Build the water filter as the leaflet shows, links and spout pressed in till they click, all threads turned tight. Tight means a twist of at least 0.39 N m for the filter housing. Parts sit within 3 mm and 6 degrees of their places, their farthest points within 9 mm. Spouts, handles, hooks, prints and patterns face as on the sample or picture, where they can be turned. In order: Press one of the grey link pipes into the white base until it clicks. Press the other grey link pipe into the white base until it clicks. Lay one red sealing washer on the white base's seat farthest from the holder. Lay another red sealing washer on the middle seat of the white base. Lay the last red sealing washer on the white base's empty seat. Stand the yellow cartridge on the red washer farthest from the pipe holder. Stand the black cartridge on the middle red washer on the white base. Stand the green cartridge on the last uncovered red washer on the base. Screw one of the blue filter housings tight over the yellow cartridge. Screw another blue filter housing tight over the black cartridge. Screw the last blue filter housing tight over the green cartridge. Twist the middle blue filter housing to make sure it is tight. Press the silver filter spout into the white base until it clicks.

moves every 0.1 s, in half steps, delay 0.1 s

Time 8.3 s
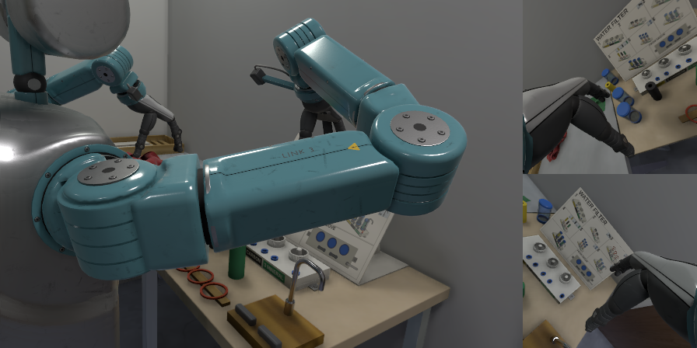C516 R530544434500600500567500574096t515488623i521606624m504606625e542523354 L442558488500600500433500426096t515512623i521394624m504394625e362538494

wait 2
R500502500 L500502500
Re499494496 Le496494496
hold
Re497488494 Le490486493
Re497488492 L500504500e489484492
Re496482490 Le489480492
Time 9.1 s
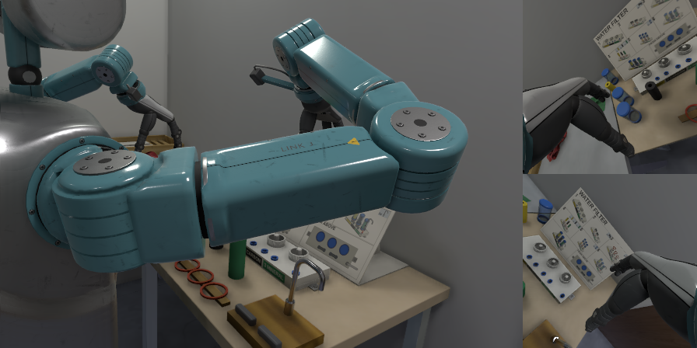C516 R530544434500600500567500575096t515488623i521606624m504606625e542522353 L442559488500600500433500426096t515512623i521394624m504394625e361536493

R500504500e496482490 Le489480492
Re496480490 Le488478489
Re494478489 Le487474488
Re494478489 L500502500e487474488
Re494476489 Le488474489
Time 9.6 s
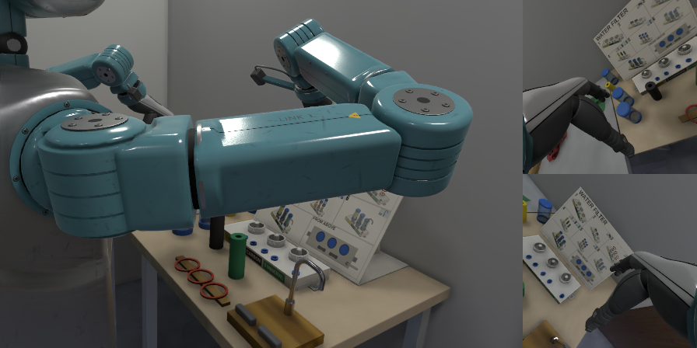C516 R530544434500600500567500574096t515488623i521606624m504606625e541517351 L442558488500600500433500426096t515512623i521394624m504394625e358530490

Re494476489 Le488472489
Re493474490 Le488470489
Re493474490 Le490470490
Re494476492 Le493474490
Re494478492 Le493476490
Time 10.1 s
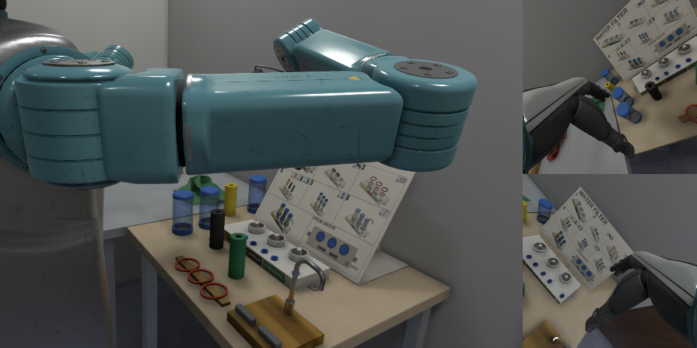C516 R530544434500600500567500574096t515488623i521606624m504606625e539510348 L442559488500600500433500426096t515512623i521394624m504394625e355522488

Re493476493 L500500500e493472490
R499498499e493476493 Le494472492
Re494478494 Le494476492
Re496480496 L500500500e496480493
Re496482496 L500498500e497482494
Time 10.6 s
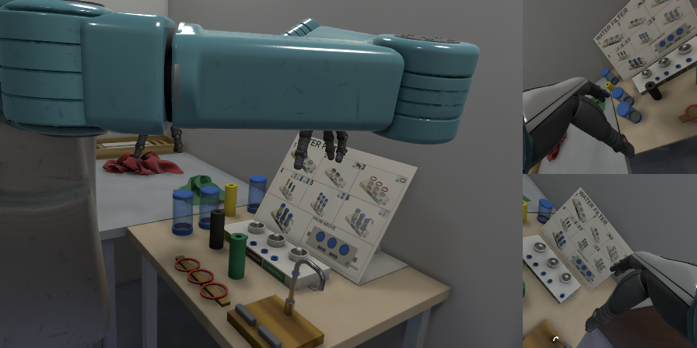C516 R530544434500600500567500574096t515488623i521606624m504606625e537504346 L442559488500600500433500426096t515512623i521394624m504394625e353515485

Re497486497 Le499484496
Re497488497 Le499486496
R500498500 L500498500
Re499494499 Le499492499
hold
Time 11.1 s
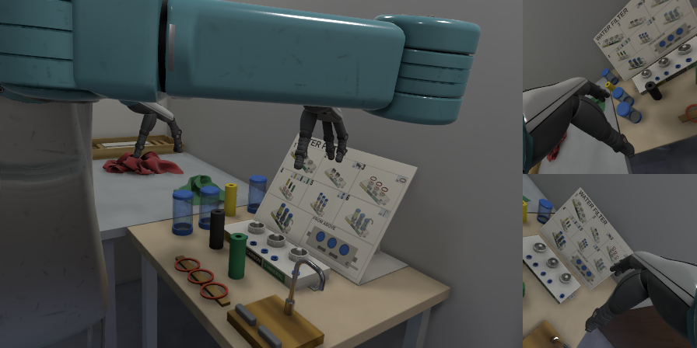C516 R530544434500600500567500574096t515488623i521606624m504606625e536500346 L442559488500600500433500426096t515512623i521394624m504394625e353511484

hold
hold
hold
B501501501
B505507503
B512517506
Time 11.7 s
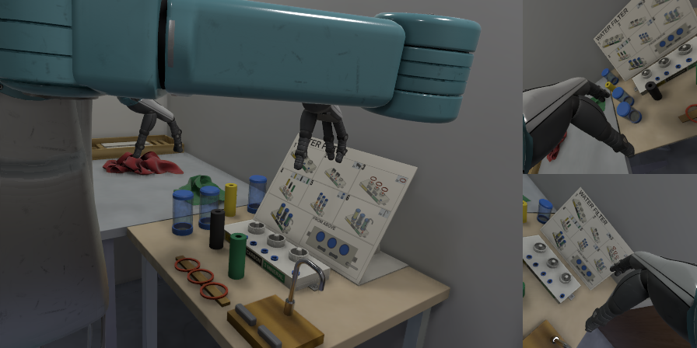C516 R530544434500600500567500575096t515488623i521606624m504606625e536500346 L442558488500600500433500426096t515512623i521394624m504394625e353511484

B519527510
B525536513
B529543516
B532547518
B534550519
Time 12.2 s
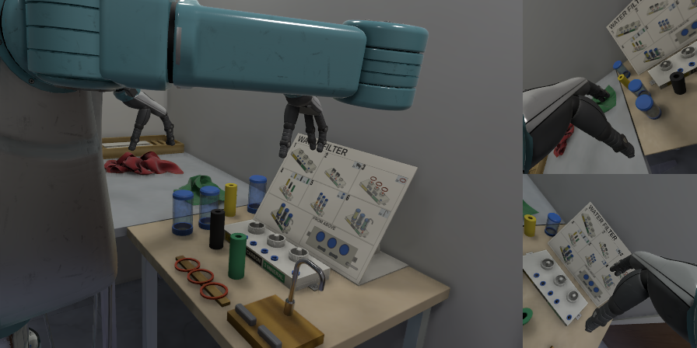C516 R523544458500600500564500577096t515488623i521606624m504606625e532500370 L432558508500600500436500423096t515512623i521394624m504394625e343511500

B535552519
B535551519
B533548518
B530543517
B525537514
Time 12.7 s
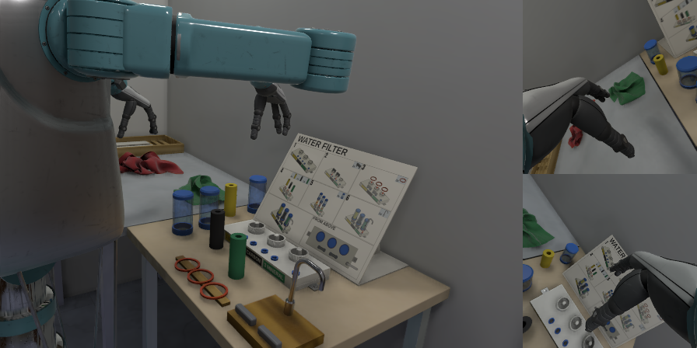C516 R506544500500600500558500582096t515488623i521606624m504606625e523500412 L412559543500600500442500419096t515512623i521394624m504394625e324511528

B520529511
B514520508
B507511504
hold
hold
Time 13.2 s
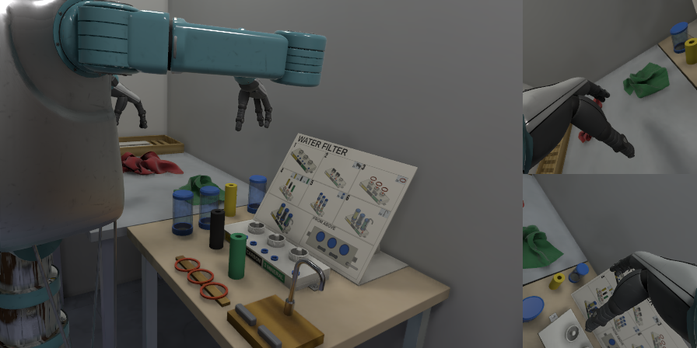C516 R497544521500600500555500584096t515488623i521606624m504606625e516500433 L401559560500600500445500416096t515512623i521394624m504394625e314511542

hold
hold
hold
hold
hold
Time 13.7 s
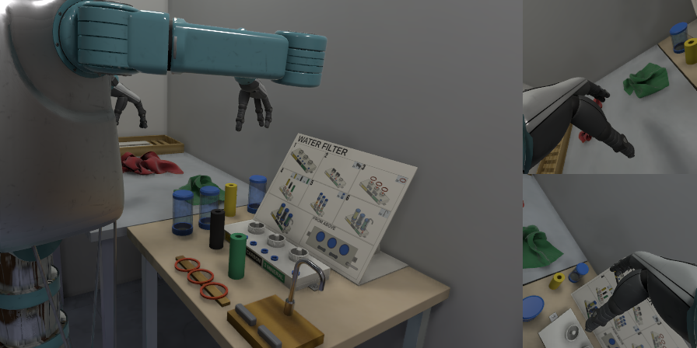C516 R497544520500600500555500584096t515488623i521606624m504606625e516500433 L401558560500600500445500416096t515512623i521394624m504394625e314511541

hold
Re498528501
Re494562505
Re488578507
Re481576512
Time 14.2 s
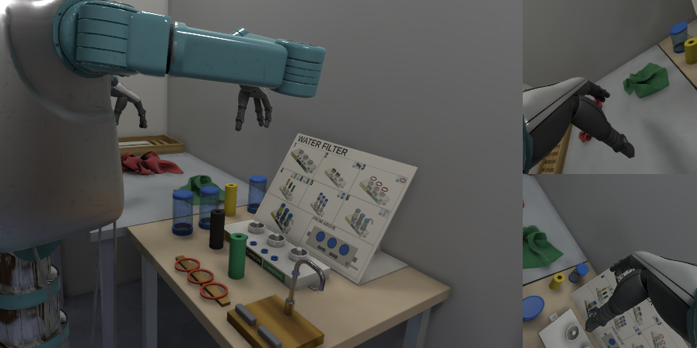C516 R497544520500600500554500584096t515488623i521606624m504606625e516506434 L401558560500600500445500416096t515512623i521394624m504394625e314511542

Re475574514
Re469574516
Re465574519
Re457572523
Re449568526
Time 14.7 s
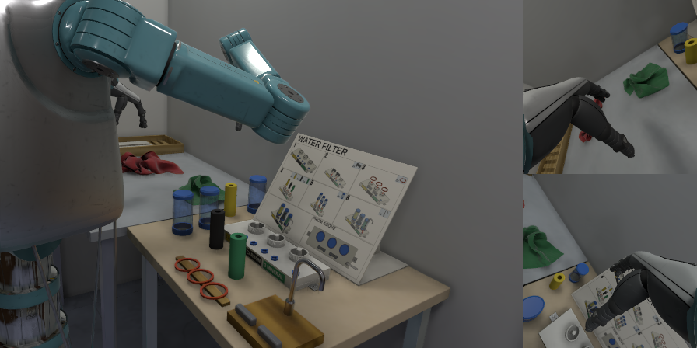C516 R497544520500600500554500584096t515488623i521606624m504606625e509526437 L401558560500600500445500416096t515512623i521394624m504394625e314511542

Re443564528
Re439560532
Re434552532
Re431546535
Re427538536
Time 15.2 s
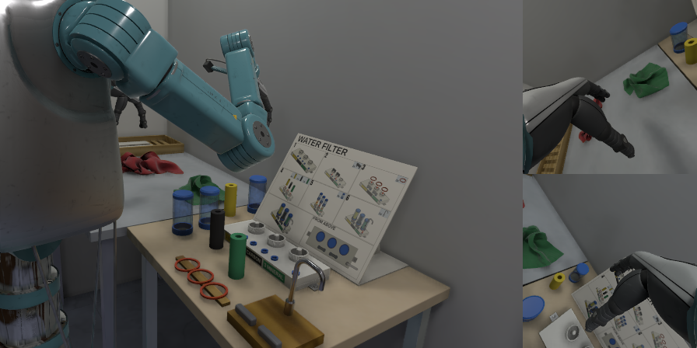C516 R497544520499600500554500584096t515488623i521606624m504606625e493543445 L401558560500600500445500416096t515512623i521394624m504394625e314511542

Re423532538
Re421524538
Re419516539
Re437506530
hold
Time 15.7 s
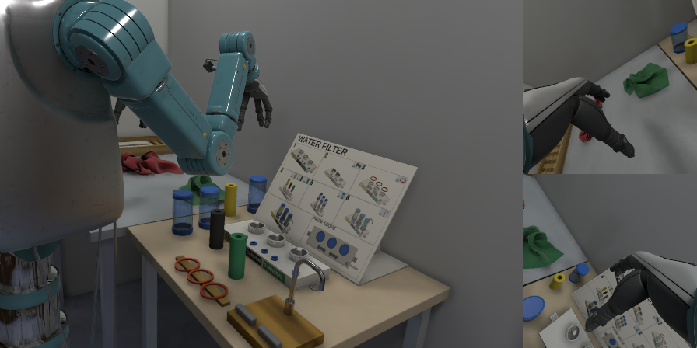C516 R497544520499600500554500584096t515488623i521606624m504606625e473550455 L401558560500600500445500416096t515512623i521394624m504394625e314511542

hold
hold
R515502476t500505501i500495501m500495500e524506479
R530506450500502500500t500510501i500490501m500489500e549514452
R540520427500506500500t500511501i500488501m500488500e563524424
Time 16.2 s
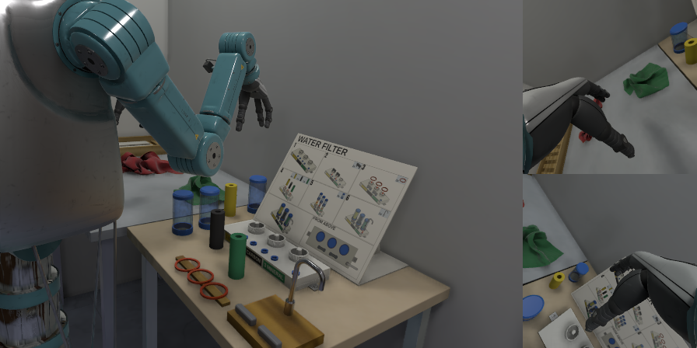C516 R498544518500600500554500584096t515489623i521604625m504605625e471551455 L401558560500600500445500416096t515512623i521394624m504394625e314511542

R542534413500510500500t500513500i500488500m500488500e565528400
R539542405500510500500t500512500i500489500m500488500e548532391
R533544405500508500500t500512500i500489500m500488500e518534398
R527548404498508501500t500513500i500489500m500488500
R525550403498510501500t500512500i500489500m500488500
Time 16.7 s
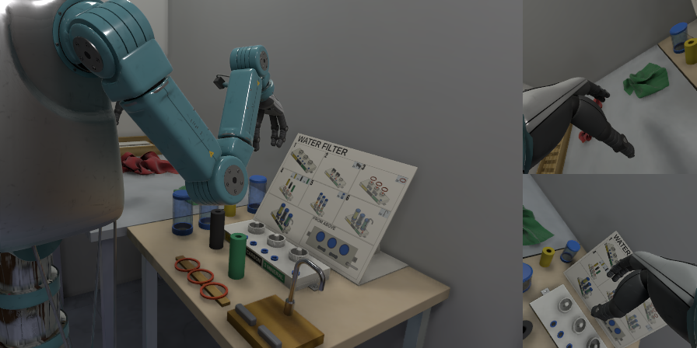C516 R508553495500600500560499580062t515508624i521585626m504585625e483559430 L402558559500600500445500416096t515512623i521394624m504394625e314511542

R520550404500510500500t500510500i500488500m500488500
R516550402500510500500t500509500i500493500m500490500
R511552402500510500500t500504500i500494500m500495500
R506554402497510500500t500503500i500496500m500497500
R502554403497510500500t500500499i500498500m500499500
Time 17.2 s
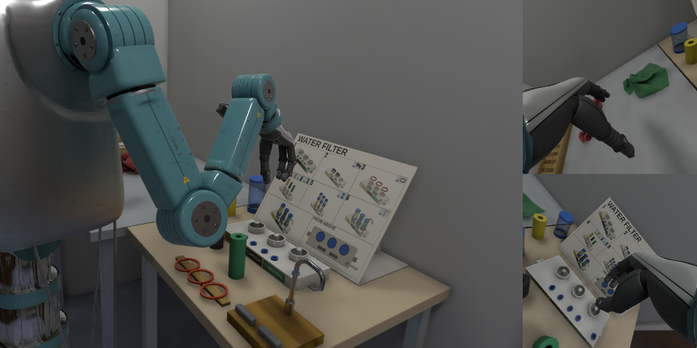C516 R513566469500600501567499574032t515523625i521570626m504569625e475567403 L401558560500600500445500416096t515512623i521394624m504394625e314511542

R500554404500510500500t500507498i500494498m500496499
R495554404500510500500t500502500i500499500m500499500
R490556404500510500500t500504499i500497499m500498499
R486556405497510500500t501510498i500494499m500497499
R481556406497510500500t500499500i500502500m500501500e413460415
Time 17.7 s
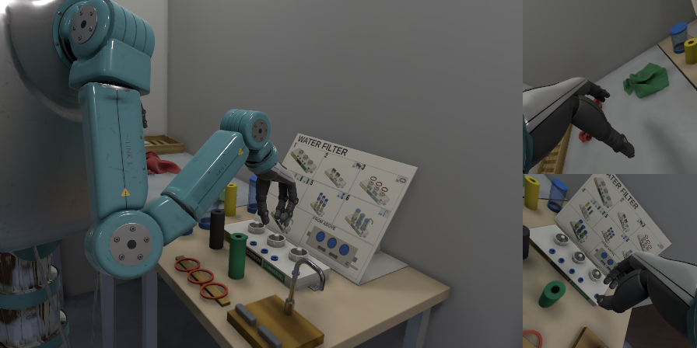C516 R512581443500600501574499568024t515527624i521566625m504566625e454567378 L401558559500600500445500416096t515512623i521394624m504394625e314511542

R477556407500510500500t500496502i500504501m500502501e423442405
R474558407500510500500t499494502e433424402
R469560410500508500500e437420420
R468560419500508500500e432436451
R473556438
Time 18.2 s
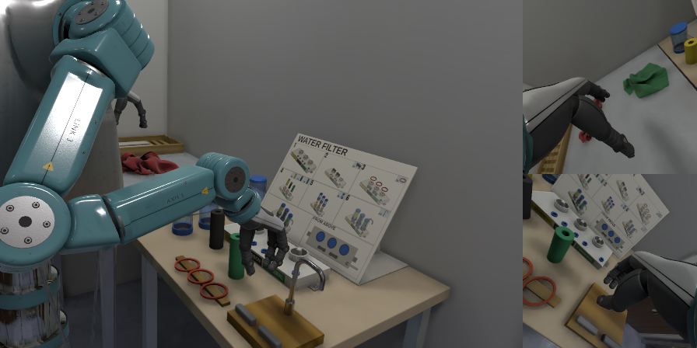C516 R506596419500600500579500561026t515526624i521567625m504567625e434550355 L402558559500600500445500416096t515512623i521394624m504394625e314511542

R481546462
R489528483
hold
hold
R500500500500502500500
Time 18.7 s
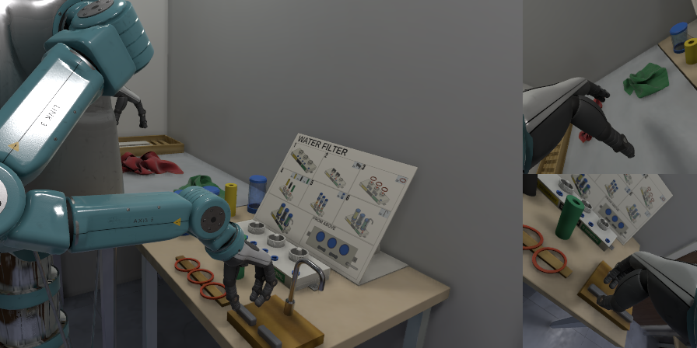C516 R501606409500600500581500559026t515526625i521567625m504567625e425545352 L401558560500600500445500416096t515512623i521394624m504394625e314511542

hold
hold
R500510500
R500520500
R498524501498502501500
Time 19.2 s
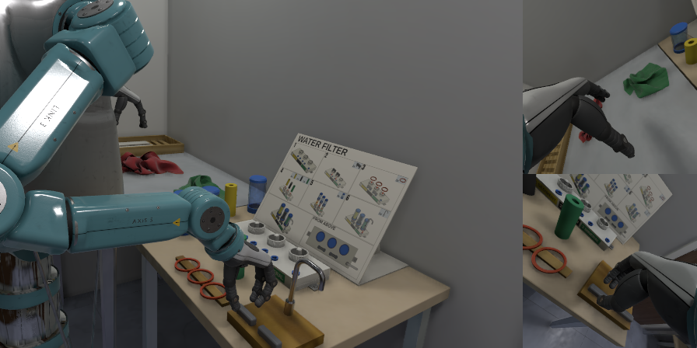C516 R501607409500600500581500559026t515526625i521567625m504567625e425545352 L401558560500600500445500416096t515512623i521394624m504394625e314511542

R498522501
R500514500500500500500
hold
hold
hold
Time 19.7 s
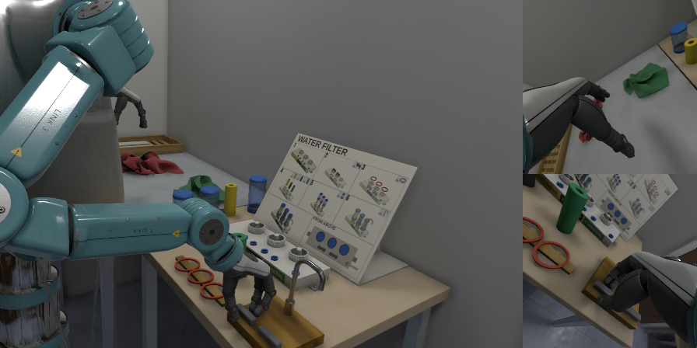C516 R501611409500600500581500558026t515526625i521567625m504567625e425547354 L401558560500600500445500416096t515512623i521394624m504394625e314511542

Rt500506500i500495500m500495500
hold
Rt500506500i500495500m500495500
Rt500505500i500495500m500495500
Rt500505500i500495500m500495500
Rt500505500i500494500m500495500
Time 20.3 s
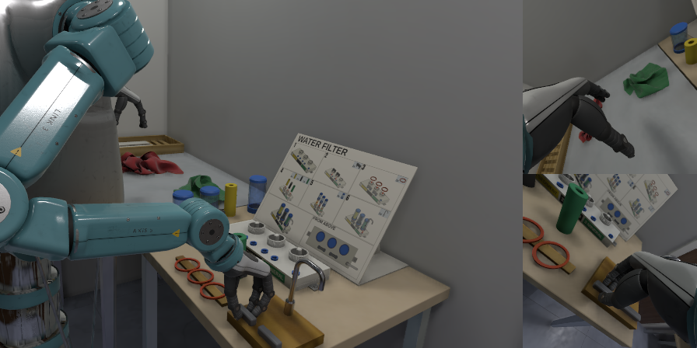C516 R501611409500600500581500558014t515533625i521561626m504561626e425547353 L401558560500600500445500416096t515512623i521394624m504394625e314511542

Rt500504499i500497499m500499499
Rt501513496i500492497m500496498
Rt502522491i499487494m500494496
Rt503524490i499486494m500492496
Rt503524490i499485494m500491496
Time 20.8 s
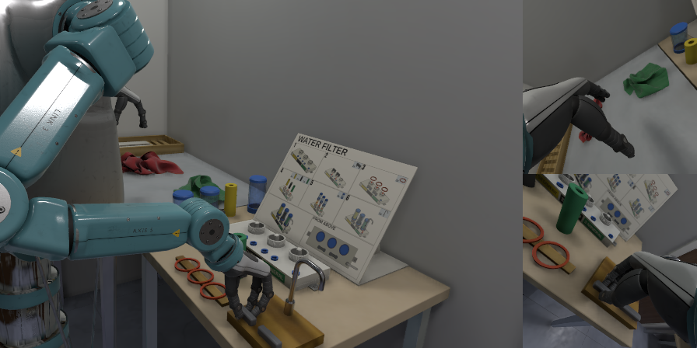C516 R501611409500600500581500558009t515535625i521559625m504559625e425547353 L401558560500600500445500416096t515512623i521394624m504394625e314511542

Ri499484494
Rt502523491
hold
hold
R500482500
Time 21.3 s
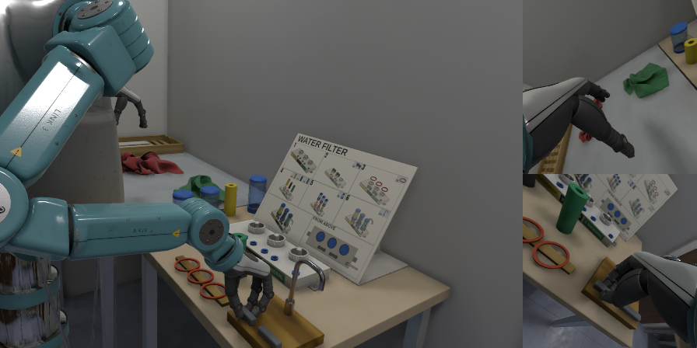C516 R501611409500600500581500558008t515536624i521559625m503559625e425547354 L401558560500600500445500416096t515512623i521394624m504394625e314511542

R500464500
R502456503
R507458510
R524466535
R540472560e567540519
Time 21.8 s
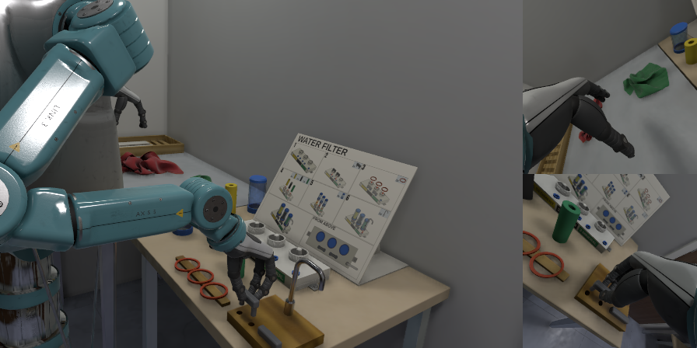C516 R502602411500600500581500558008t515536624i521559625m503559625e426545352 L401558559500600500445500416096t515512623i521394624m504394625e314511542

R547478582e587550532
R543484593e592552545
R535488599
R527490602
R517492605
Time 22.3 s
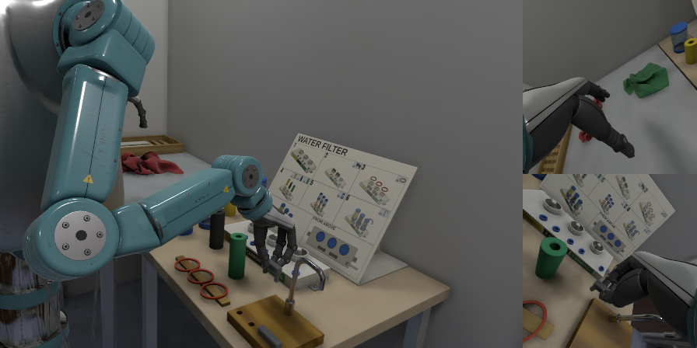C516 R513597434500600500581500558008t515536624i521559625m503559625e447558362 L401558559500600500445500416096t515512623i521394624m504394625e314511542

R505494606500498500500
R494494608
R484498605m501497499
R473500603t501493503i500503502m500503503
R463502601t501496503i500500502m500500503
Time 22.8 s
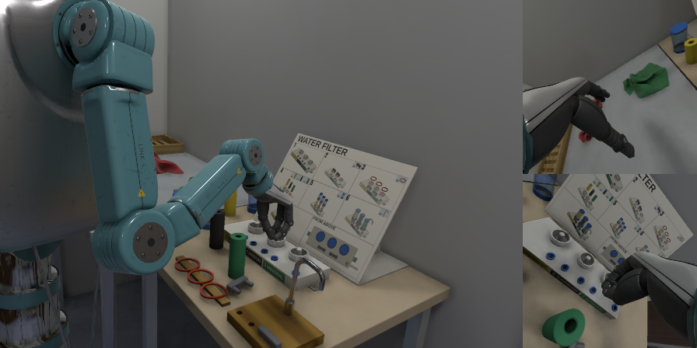C516 R513596462500600499581500559000t515546621i521553624m504552623e459569385 L402558560500600500445500416096t515512623i521394624m504394625e314511542

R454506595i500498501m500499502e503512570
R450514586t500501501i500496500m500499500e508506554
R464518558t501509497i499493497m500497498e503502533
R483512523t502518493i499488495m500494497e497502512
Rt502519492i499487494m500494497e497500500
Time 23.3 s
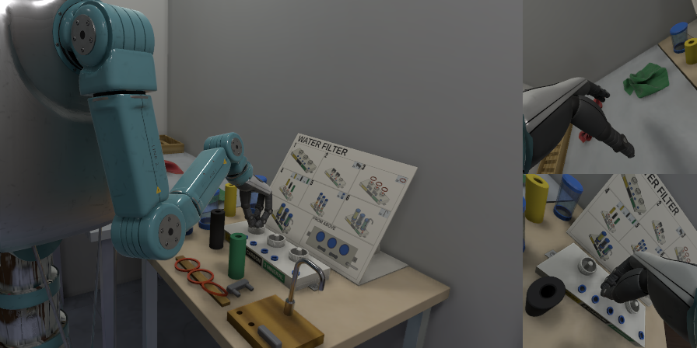C516 R502599483500600499581500559000t515543624i521552625m504551624e460572402 L402558560500600500445500416096t515512623i521394624m504394625e314511542

Rt502510496i500492497m500497499
Rt501500500i500498500m500501501
R500500500t501498500i500502500
Rt500487502i501515503m501494493
Rt499472504i498533503m502487475
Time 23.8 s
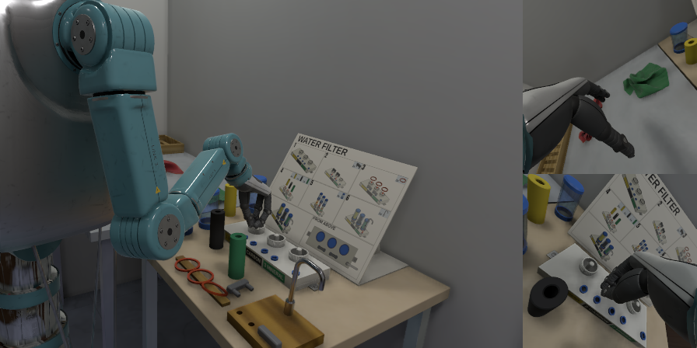C516 R502599483500600500581500559000t515542624i522553626m504551624e459572402 L401558560500600500445500416096t515512623i521394624m504394625e314511542

Rt499456501i497539501m502491459
Rt501460498i497537496m501499463
Rt501470495i495523494
hold
Rt500493498m500502496
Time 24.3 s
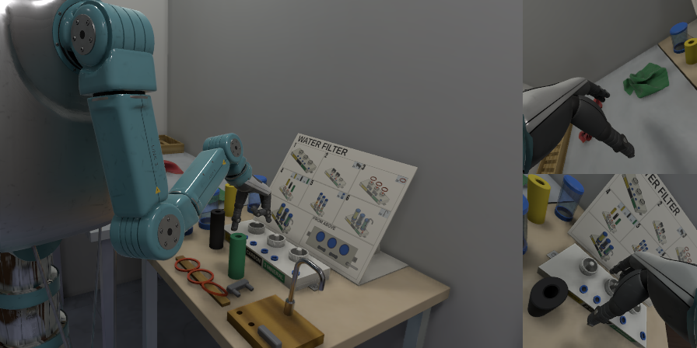C516 R502599483500600500581500559065t515492624i517601625m506542578e459572402 L401558560500600500445500416096t515512623i521394624m504394625e314511542

hold
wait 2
Rm500500499
hold
R506490495t500511502i499495501
R518468484500498500500t500517501i499490500
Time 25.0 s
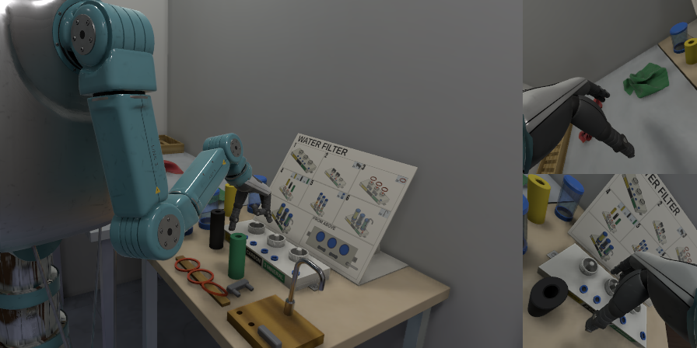C516 R502599483500600500581500559069t515488623i516601625m506543574e459572402 L401558560500600500445500416096t515512623i521394624m504394625e314511542

R532458463501496502500t500516501i499491500
R545462441501494504500t500511500i500495499
R546474422501492504500
R535488411501490504500i500498499
R513500405501490504500i500497500
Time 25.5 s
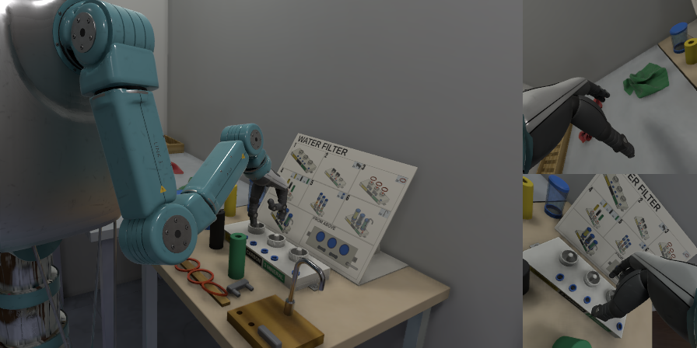C516 R512590468498600501578502563044t515507624i515590626m506543574e466569394 L402558560500600500445500416096t515512623i521394624m504394625e314511542

R490512404501492502500i500496500
R468524411501492502500t500506500i500495500
R452534423501492504500t500501500i500499500
R443548438501492504500t500499500
R442562451501492504500i500501500
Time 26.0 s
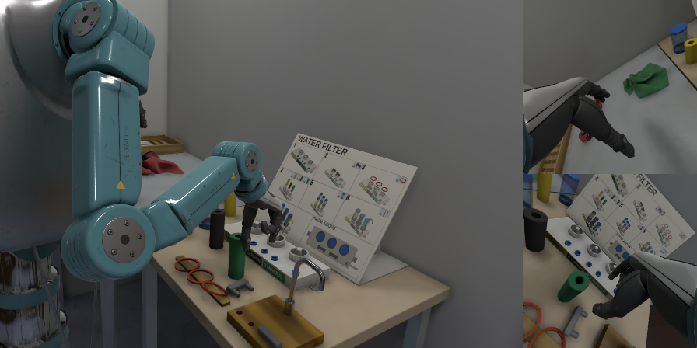C516 R505596446494600502572503569039t515510624i515585626m506543574e456562369 L401558559500600500445500416096t515512623i521394624m504394625e314511542

R453568468501494504500
R472566483501496502500
R488548494
R496524498
hold
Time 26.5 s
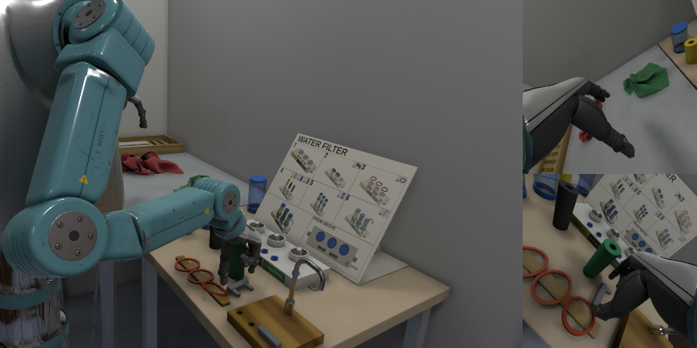C516 R496611440493600503569503572041t515508624i515586625m506543574e443557361 L401558560500600500445500416096t515512623i521394624m504394625e314511542

hold
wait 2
R504510502497498502500
R507522502495496504500
R506526501497496502500
R501524502
